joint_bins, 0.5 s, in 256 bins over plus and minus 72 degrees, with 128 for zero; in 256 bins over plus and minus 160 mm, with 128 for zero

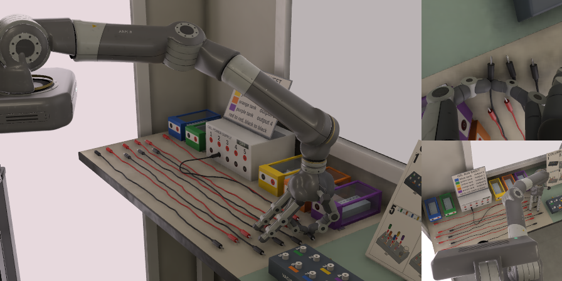R joints -15 93 -61 59 53 78 117, 721 -140 791, -5 0 -100, -100 -1 5, 0, tips 0 -14 157, 30 121 161, 0 8 159, -30 121 161. Torso joints 888. Base. Camera 293 -1493 1590, 13 92 -36, 99 -14 -1

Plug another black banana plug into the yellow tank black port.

127 123 127 132 125 130 126 0 128 130 128 128 122 132 128 125 126 128 122 132 128 128 128 128
